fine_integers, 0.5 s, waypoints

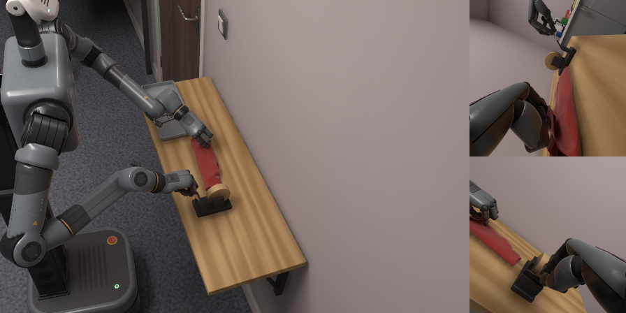R 440 -216 979, 37 4 -93, 92 11 37, 0, tips 17 38 124, 24 50 125, 6 48 126, -13 40 60. L 558 49 898, 58 -22 -78, -21 89 -41, 0, tips 23 -44 81, 23 -47 124, 6 -44 75, -13 -41 67. Base. Camera 254 -1188 2254, 22 63 -74, 97 -24 7
44018,-21647,97892,18936,21381,4095,0,1660,3833,12433,2376,5047,12494,560,4836,12551,-1323,4015,6028,55818,4930,89800,-4457,24875,-4525,0,2344,-4376,8054,2349,-4722,12382,560,-4388,7493,-1313,-4050,6653,0,0,0

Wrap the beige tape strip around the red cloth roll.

44213,-21622,98032,18932,21376,4089,0,1766,5246,11952,2288,4329,12279,560,4252,12241,-1341,4335,5609,55770,4973,89831,-4456,24876,-4523,0,2402,-4412,8018,2362,-4779,12435,560,-4356,7547,-1307,-4051,6642,1,-1,9
